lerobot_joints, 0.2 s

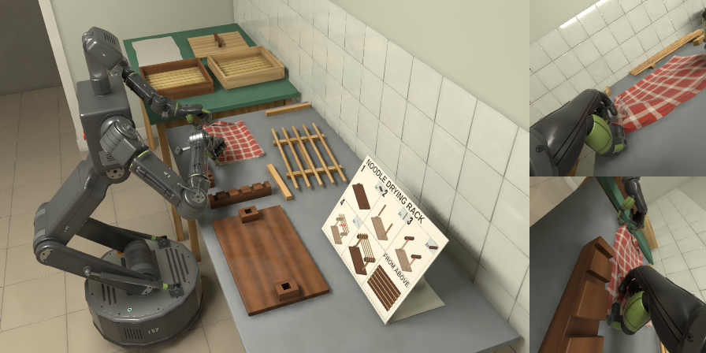R joints 44 41 -62 128 43 -62 -5, 402 -41 7, 37 0 -93, 25 96 10, 13, tips 17 28 106, 17 67 108, 7 44 74, -10 40 66, -22 40 58. L joints 43 82 -82 136 -27 -41 106, 414 233 16, 50 -22 -84, -83 15 -53, 11, tips 17 -29 106, 18 -67 108, 6 -43 74, -10 -40 65, -21 -39 59. Torso joints 328. Base. Camera 61 -1750 1166, 24 77 -59, 95 -32 -3
{"right_j1.pos": 44.5, "right_j2.pos": 41.2, "right_j3.pos": -61.5, "right_j4.pos": 128.0, "right_j5.pos": 42.6, "right_j6.pos": -62.1, "right_j7.pos": -5.1, "right_grip.pos": 13, "right_thumb_x.pos": 17.3, "right_thumb_y.pos": 27.6, "right_thumb_z.pos": 106.1, "right_index_x.pos": 17.2, "right_index_y.pos": 66.6, "right_index_z.pos": 107.8, "right_middle_x.pos": 6.6, "right_middle_y.pos": 44.0, "right_middle_z.pos": 73.7, "right_ring_x.pos": -10.0, "right_ring_y.pos": 40.4, "right_ring_z.pos": 65.9, "right_little_x.pos": -21.7, "right_little_y.pos": 39.7, "right_little_z.pos": 58.3, "left_j1.pos": 42.6, "left_j2.pos": 81.7, "left_j3.pos": -82.2, "left_j4.pos": 136.0, "left_j5.pos": -27.2, "left_j6.pos": -41.3, "left_j7.pos": 105.6, "left_grip.pos": 11, "left_thumb_x.pos": 17.4, "left_thumb_y.pos": -29.2, "left_thumb_z.pos": 105.7, "left_index_x.pos": 17.6, "left_index_y.pos": -67.0, "left_index_z.pos": 107.6, "left_middle_x.pos": 6.5, "left_middle_y.pos": -43.4, "left_middle_z.pos": 74.3, "left_ring_x.pos": -9.8, "left_ring_y.pos": -40.5, "left_ring_z.pos": 64.5, "left_little_x.pos": -21.3, "left_little_y.pos": -38.7, "left_little_z.pos": 59.3, "t1.pos": 328.3, "forward.pos": 0.0, "left.pos": 0.0, "turn_left.pos": 0.0}

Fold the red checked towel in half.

{"right_j1.pos": 46.0, "right_j2.pos": 41.9, "right_j3.pos": -60.7, "right_j4.pos": 128.2, "right_j5.pos": 48.0, "right_j6.pos": -63.8, "right_j7.pos": -4.9, "right_grip.pos": 14, "right_thumb_x.pos": 17.2, "right_thumb_y.pos": 27.5, "right_thumb_z.pos": 106.1, "right_index_x.pos": 16.9, "right_index_y.pos": 67.4, "right_index_z.pos": 107.3, "right_middle_x.pos": 6.6, "right_middle_y.pos": 43.9, "right_middle_z.pos": 73.5, "right_ring_x.pos": -10.0, "right_ring_y.pos": 40.2, "right_ring_z.pos": 65.3, "right_little_x.pos": -21.6, "right_little_y.pos": 39.8, "right_little_z.pos": 58.4, "left_j1.pos": 41.3, "left_j2.pos": 83.7, "left_j3.pos": -82.4, "left_j4.pos": 137.5, "left_j5.pos": -29.8, "left_j6.pos": -41.3, "left_j7.pos": 107.7, "left_grip.pos": 17, "left_thumb_x.pos": 17.2, "left_thumb_y.pos": -24.5, "left_thumb_z.pos": 107.2, "left_index_x.pos": 17.3, "left_index_y.pos": -67.3, "left_index_z.pos": 107.3, "left_middle_x.pos": 6.5, "left_middle_y.pos": -43.4, "left_middle_z.pos": 74.4, "left_ring_x.pos": -9.9, "left_ring_y.pos": -40.5, "left_ring_z.pos": 65.3, "left_little_x.pos": -21.0, "left_little_y.pos": -38.7, "left_little_z.pos": 59.3, "t1.pos": 328.2, "forward.pos": -0.1, "left.pos": 0.0, "turn_left.pos": 0.0}
